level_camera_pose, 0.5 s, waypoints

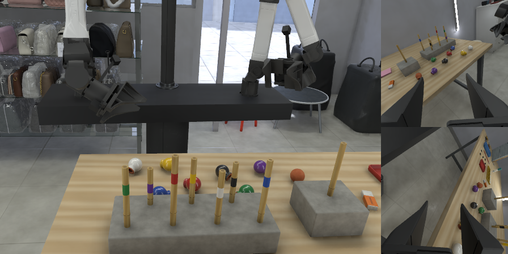R -132 343 911, 85 53 -1, 42 -68 -61, 58. L 279 250 1014, -52 21 -83, -82 11 55, 75. Camera 1252, 2 41 91, 100 -5 0
R467586478585553499542432439058 L570562503448521417418511555075

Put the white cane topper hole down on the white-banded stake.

R467592471574568500567427490058
